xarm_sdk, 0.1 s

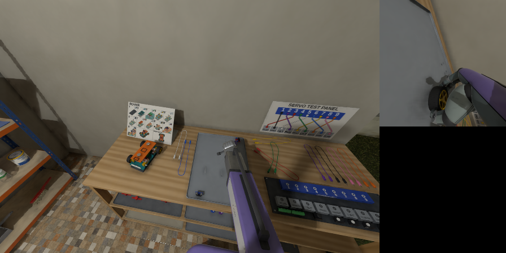R 760 -21 851, 8 -47 -88, 99 16 1, 51, tips 16 13 122, 24 78 123, 6 79 123, -8 29 66, -17 31 57. Base. Camera 40 185 1680, 75 13 -65, 17 -99 0
arm.set_servo_cartesian([759.8, -21.4, 851.3, 179.5, 28.4, 99.3])
arm.set_gripper_position(462)
arm.move_thumb(15.5, 13.1, 122.4)
arm.move_index(24.1, 78.2, 123.0)
arm.move_middle(6.0, 79.3, 122.7)
arm.move_ring(-7.8, 28.6, 65.6)
arm.move_little(-16.9, 30.8, 56.8)
base.move(0.0, 0.0, 0.0)

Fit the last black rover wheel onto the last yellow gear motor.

arm.set_servo_cartesian([728.6, 40.3, 858.3, 179.9, 18.5, 96.9])
arm.set_gripper_position(327)
arm.move_thumb(17.3, 40.2, 115.9)
arm.move_index(22.6, 62.1, 120.9)
arm.move_middle(5.8, 63.2, 118.7)
arm.move_ring(-7.8, 28.5, 62.8)
arm.move_little(-16.5, 31.0, 57.2)
base.move(0.0, -0.2, 0.0)
